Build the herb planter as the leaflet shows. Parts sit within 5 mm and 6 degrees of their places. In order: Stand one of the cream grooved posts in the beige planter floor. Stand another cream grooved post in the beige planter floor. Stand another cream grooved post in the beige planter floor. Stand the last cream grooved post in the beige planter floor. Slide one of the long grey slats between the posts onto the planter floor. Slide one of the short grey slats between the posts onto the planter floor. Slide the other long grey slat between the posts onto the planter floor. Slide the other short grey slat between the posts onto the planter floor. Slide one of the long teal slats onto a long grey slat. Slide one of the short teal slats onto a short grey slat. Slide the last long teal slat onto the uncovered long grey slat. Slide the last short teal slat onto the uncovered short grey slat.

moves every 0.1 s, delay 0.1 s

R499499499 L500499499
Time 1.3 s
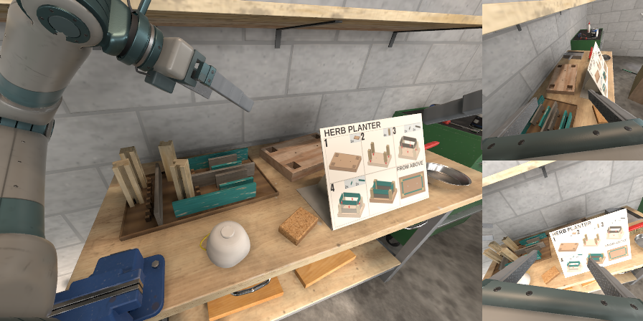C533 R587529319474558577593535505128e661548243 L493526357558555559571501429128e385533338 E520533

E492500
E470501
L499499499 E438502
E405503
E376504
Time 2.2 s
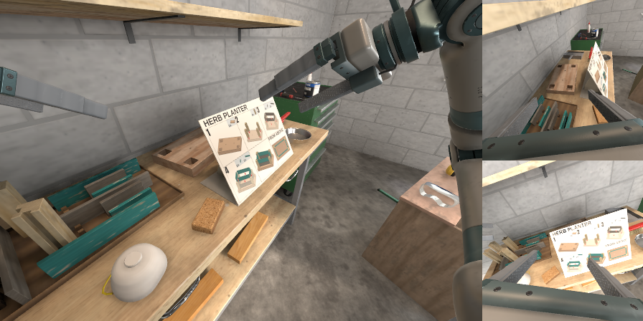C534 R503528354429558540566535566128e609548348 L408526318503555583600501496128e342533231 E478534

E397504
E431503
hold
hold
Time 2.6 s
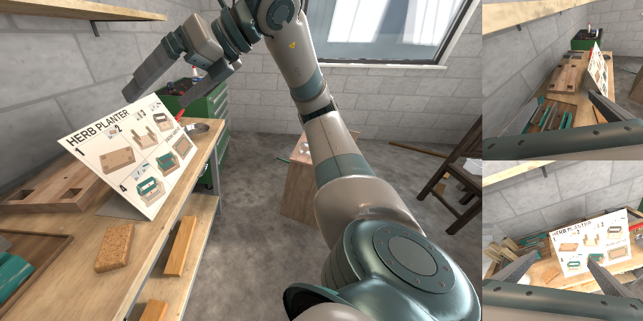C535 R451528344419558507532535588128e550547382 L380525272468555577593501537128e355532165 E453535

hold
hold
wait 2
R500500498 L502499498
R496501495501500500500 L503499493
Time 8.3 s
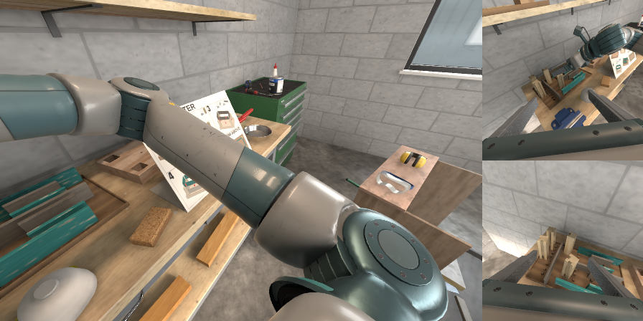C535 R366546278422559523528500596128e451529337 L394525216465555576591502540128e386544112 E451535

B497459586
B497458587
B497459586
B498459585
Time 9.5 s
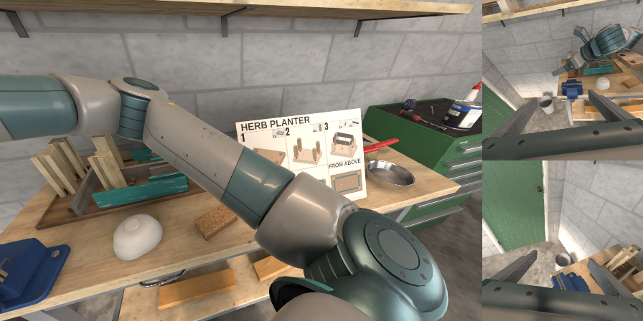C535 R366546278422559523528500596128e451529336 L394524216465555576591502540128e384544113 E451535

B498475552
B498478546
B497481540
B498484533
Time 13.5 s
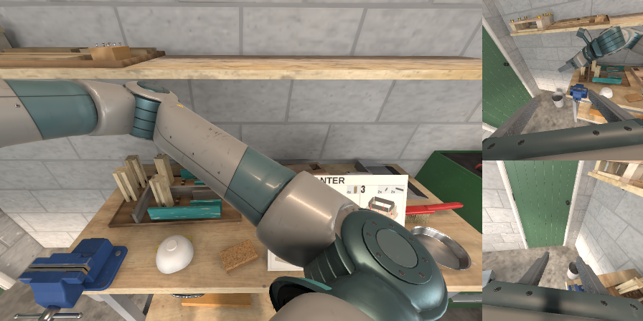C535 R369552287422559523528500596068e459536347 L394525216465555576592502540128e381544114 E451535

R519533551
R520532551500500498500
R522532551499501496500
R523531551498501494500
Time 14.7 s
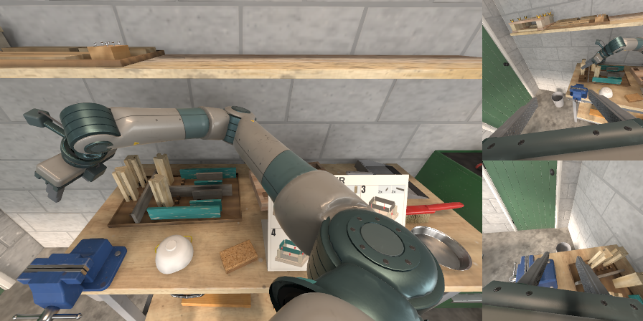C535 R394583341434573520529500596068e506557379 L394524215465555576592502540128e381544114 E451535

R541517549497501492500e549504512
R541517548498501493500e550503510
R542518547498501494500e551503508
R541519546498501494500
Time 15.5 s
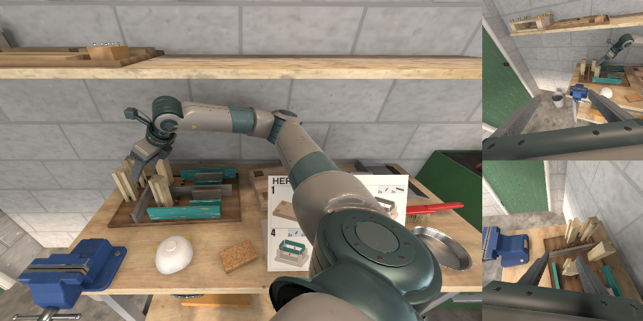C535 R421598375445582517531501595068e540563384 L394524215465555576592502540128e381544113 E451535

R509518515
R502514507
hold
hold
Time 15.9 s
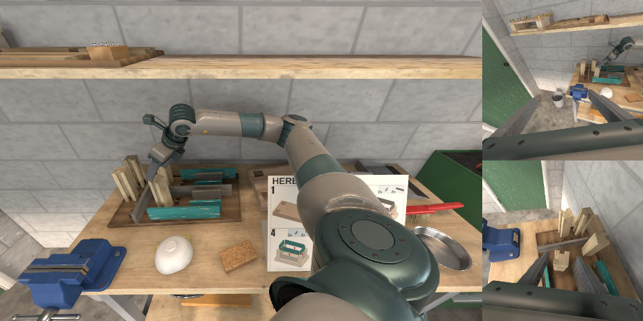C535 R424605380445582517531500595068e543565384 L393524215465555576591502540128e381544113 E451535

R501500499
hold
hold
hold
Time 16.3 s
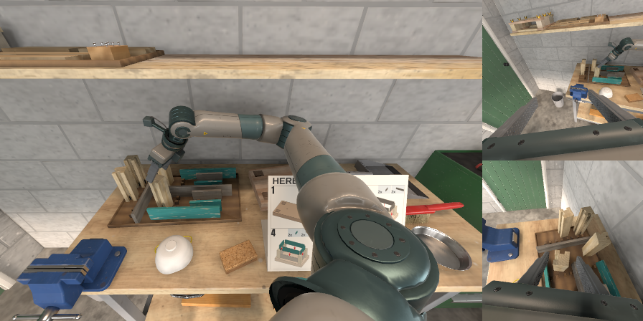C535 R424605380445582518531500595068e543566384 L394524215465555576591502540128e381544114 E451535

hold
R500499499
hold
R500499499
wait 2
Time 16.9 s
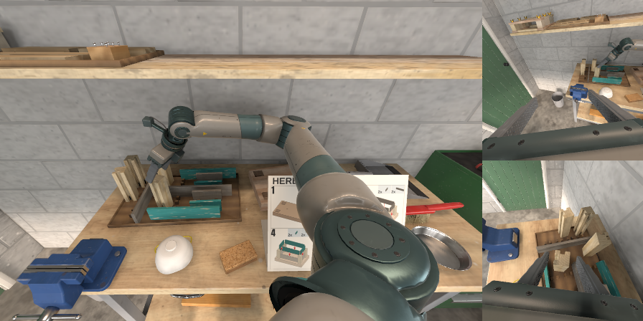C535 R423605380445582518531500595068e542566384 L394524215465555576591502540128e381544114 E451535

R499505500
R497512501
R494522502
R492530503e494512499
R491532503
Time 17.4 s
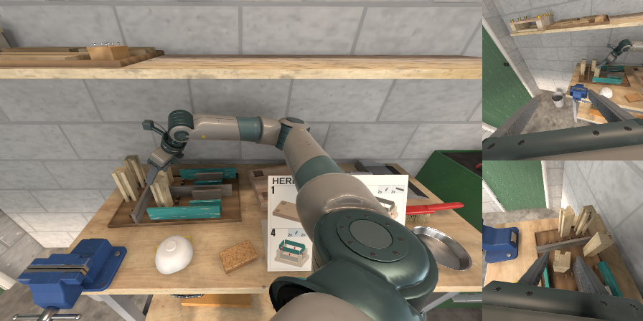C535 R422610380445582518531500595068e541569383 L393524215465555576591502540128e381544114 E451535

R492530502
R494522501
R497514501
R499507501
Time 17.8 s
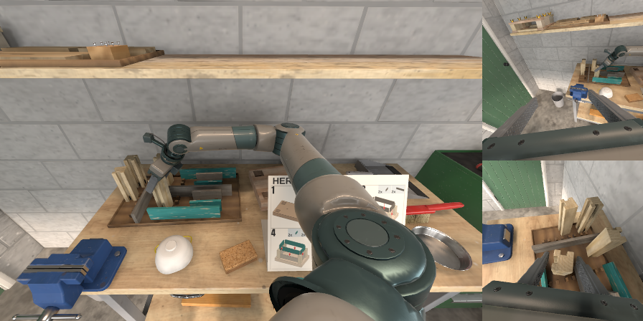C535 R419621381445582517531500595068e539573383 L394524215465555576591502540128e381544114 E451535

hold
hold
hold
R501499499501499500460
R501499499500499500460
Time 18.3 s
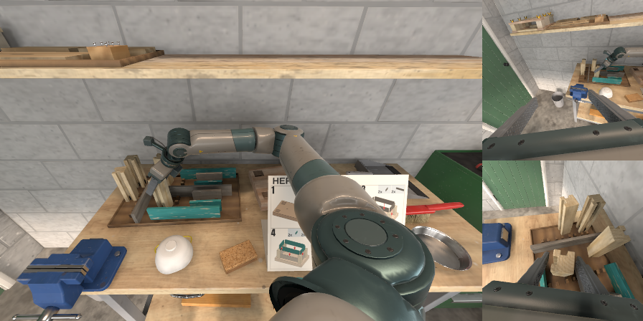C535 R418622381445582518531500595068e539573383 L394524215465555576591502540128e381544114 E451535

R501499499500500500460
R502499500500500500460
R501497500500500500490
R501491500500500500490
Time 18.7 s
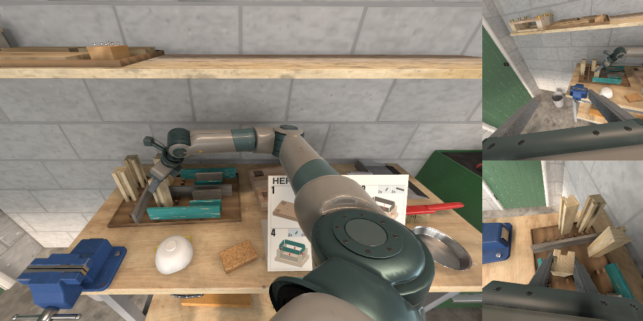C535 R418622381445582517530500595044e539573383 L394524215465555576591502540128e381544114 E451535

R501483500500500500490
R503473499
R507465500
R520461501500501500500
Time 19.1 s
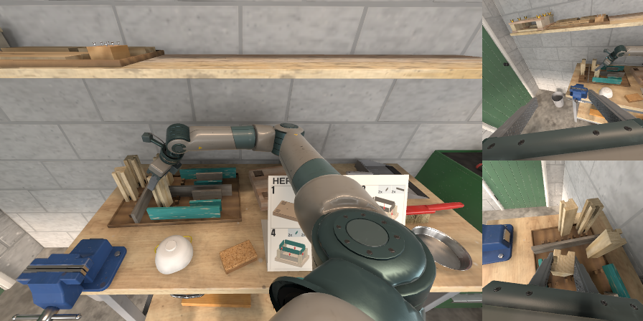C535 R419616381445582517530500595044e539570383 L394524215465555576591502540128e381544114 E451535

R535461503500503501500
R550466506500506501500e543481498
R560472509500510500500e550482495
R566479510500513500500e554485492 Le499500501
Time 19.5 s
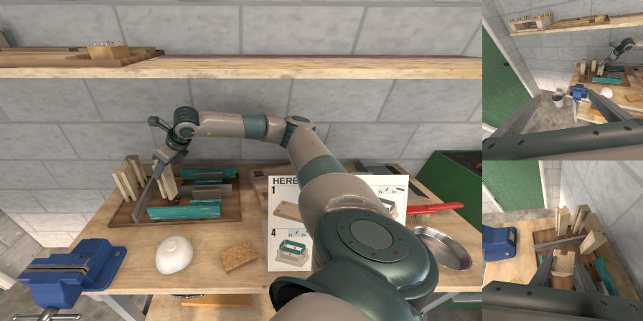C535 R431603383446581520535500594044e553563383 L394524215465555576592502540128e381544113 E451535

R568485511500515500500e557488489
R569491512500516499500e557491486 Le496502504
R569493513499517499500e557491482
R569495513499518499500
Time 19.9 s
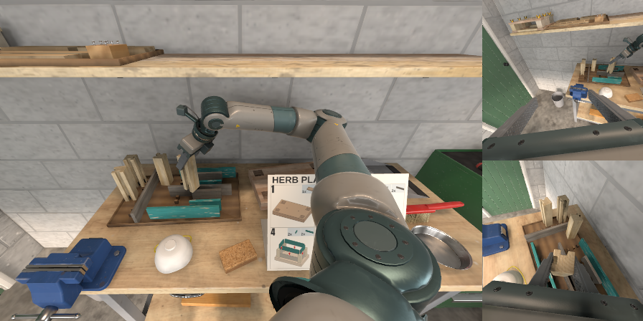C535 R455597387450581530551500586044e573559378 L393524215465555576592502540128e380543114 E451535

R571499513500518500500
R571500513500517500500
R570502513500517500500
R569503512500517500500
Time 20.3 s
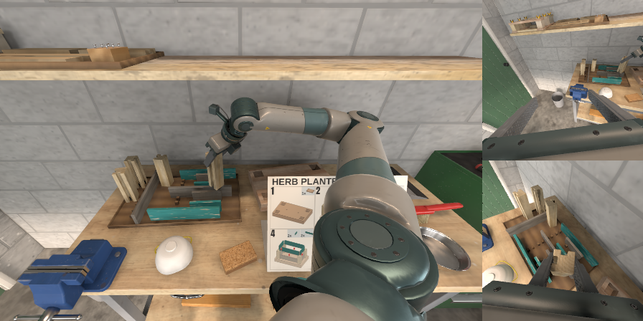C535 R479599392458582539569500573044e594557368 L393525215465555576592502540128e381545113 E451535

R569504512500517499500e550490463
R570504511500517499500e548491461
R571504511500517499500e545492458
R570504510500518500500
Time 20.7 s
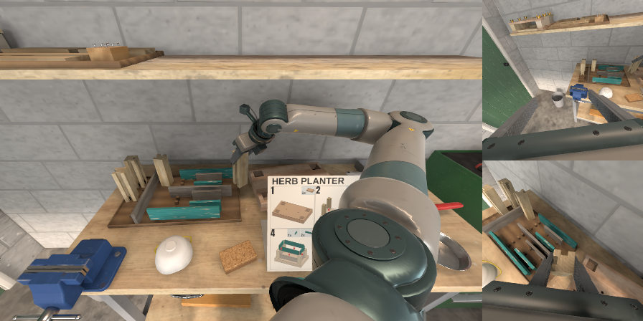C535 R504600397467582547582500557044e612552353 L393524216465555576591502540128e380544114 E451535

R571505509500517500500
R571505508500517500500
R571505507500517500500
R570504507500517500500
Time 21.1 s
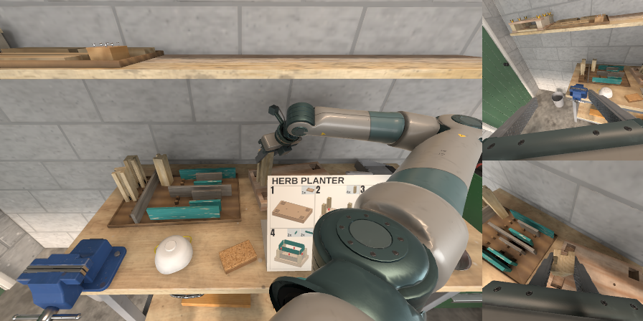C535 R529602400477582553592500538044e626548336 L393524216465555576591502540128e380544114 E451535

R570504506500515499500e526493453
R571503506500512499500e525495450
R570503505500508500500
R570502504
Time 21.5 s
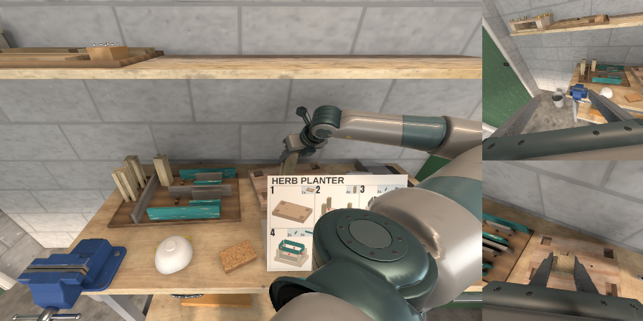C535 R554604403487582556598500522044e635545318 L393524216465555576592502540128e380544114 E451535

R569502503500502500500
R569501502
R568501502e511498455
R565501501e508500461
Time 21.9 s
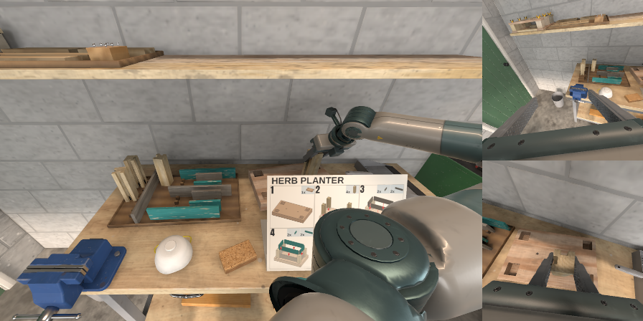C535 R578605405488582556598501519044e641543300 L393524216465555576592502540128e380544114 E451535

R560501501e506503468
R549504500
R536506500
R520510500
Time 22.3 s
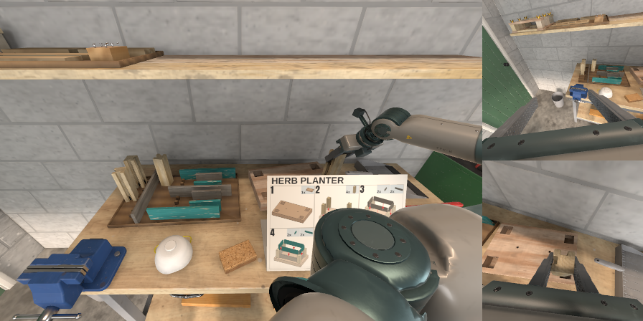C535 R598606405488582556598501519044e642545290 L393524216465555576592502540128e380544114 E451535

R509511500
R501509500
hold
R499500499
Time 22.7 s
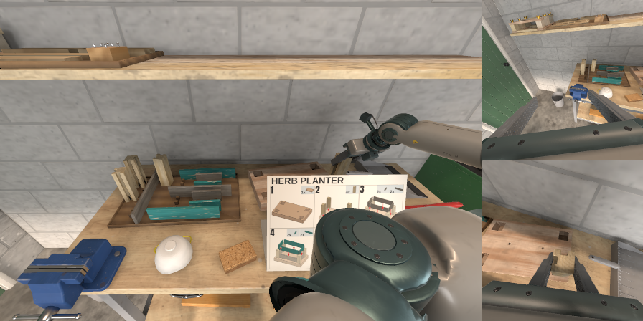C535 R602610405489582556598500519044e643546290 L393524216465555576591502540128e380544114 E451535

hold
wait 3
R499499500
hold
hold
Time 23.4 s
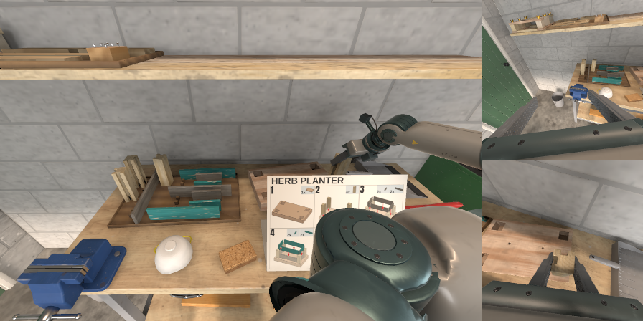C535 R602610405489582556598500519044e643546290 L393524216465555576591502540128e380544114 E451535

R500499500
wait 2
R499500500
R499502500
R499505500
R499508500
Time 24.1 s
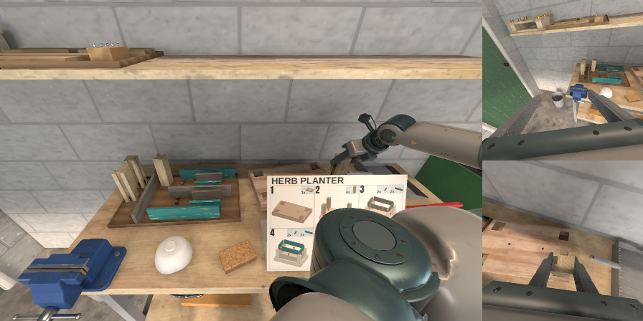C535 R601610405489582556598500519044e643546290 L393524216465555576591502540128e380544114 E451535

R500510500
R500512499
R500515499501500500500
R500517499
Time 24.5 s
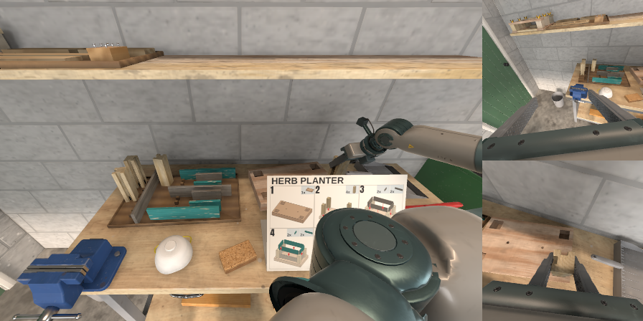C535 R601615405489582556598500519044e643547291 L393524216465555576591502540128e380544114 E451535

R500515499
R500511500
R500506499
hold
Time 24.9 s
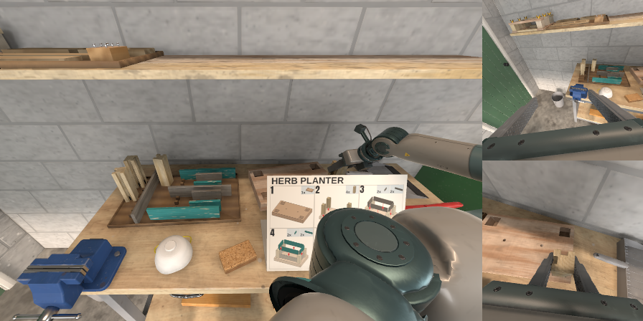C535 R601620405489581557598500519044e643549291 L393524216465555576591502540128e380544114 E451535

R500500499
hold
hold
R500500500500500500524
hold
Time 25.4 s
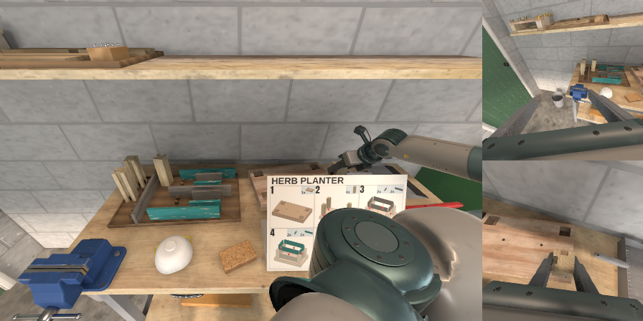C535 R601620405489581557598500519049e643549291 L393524216465555576591502540128e380544114 E451535

hold
hold
R500496498
R501490496
R502479493e500493492
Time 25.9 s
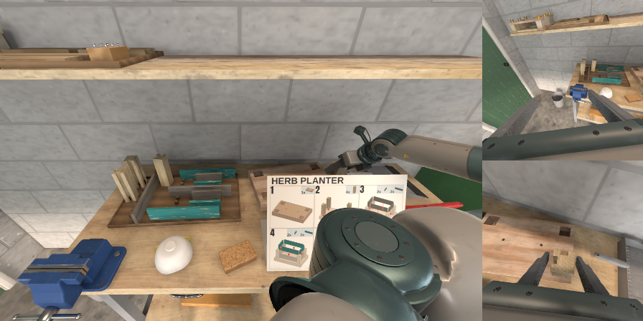C535 R601620405489581557598500519068e643549290 L393524216465555576591502540128e380544114 E451535

R502468490e500489488
R500463488e500487486
R498466489e499485489
R490473493e499489496
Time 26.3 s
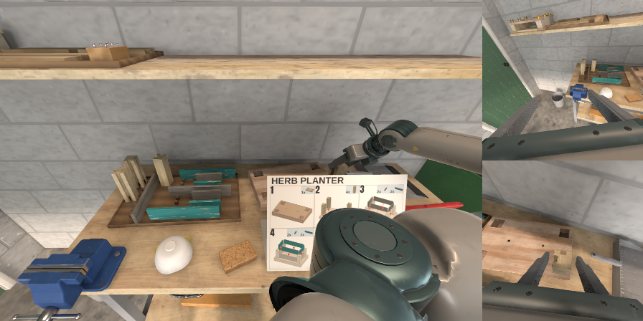C535 R602609402489581557598500519068e643544286 L393524216465555576591502540128e380544114 E451535

R476480497e498490507
R460486500499498500500e497494520
R446491501499496500500
R438495502499493500500
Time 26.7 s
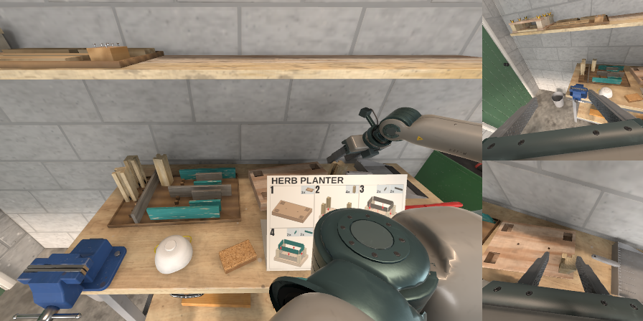C535 R592602401488582557598500520068e642541291 L393524216465555576591502540128e379544114 E451535

R434498502499490500500
R432500501498487499500
R432501500498485499500
R432503500498484500500e486505548
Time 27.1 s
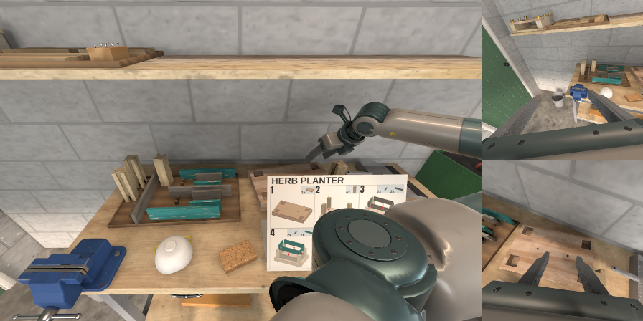C535 R569602401482583553595499532068e639540306 L393524216465555576591502540128e380544114 E451535

R433504500498484500500e484508549
R432504500498484500500e481511552
R432504500498484499500
R433504500499483499500
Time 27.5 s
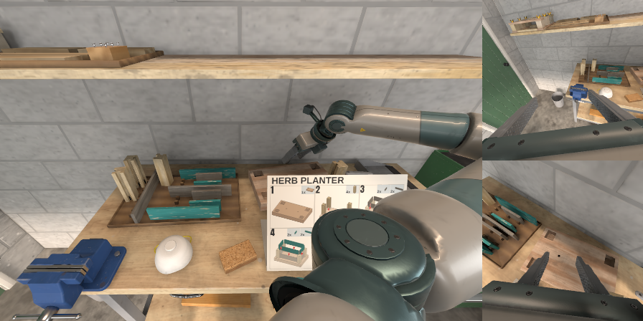C535 R545603401473584547587500550068e632544325 L393524216465555576591502540128e380544114 E451535

R433505500499483499500
R434504500499484500500
R433503501498484500500
R434503501498484499500
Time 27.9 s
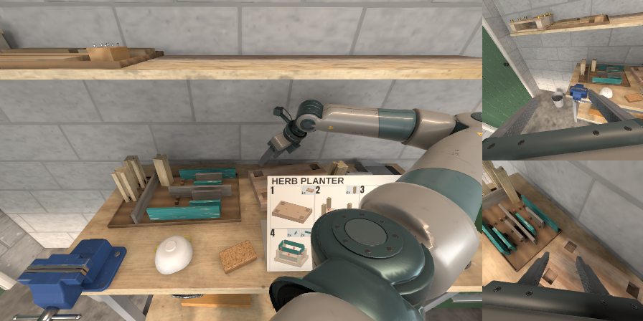C535 R521605402466585539575500567068e620548344 L393525216465555576591502540128e380545114 E451535

R434503503499484499500
R434502503499484499500
R435501504499484499500
R435499504499484499500
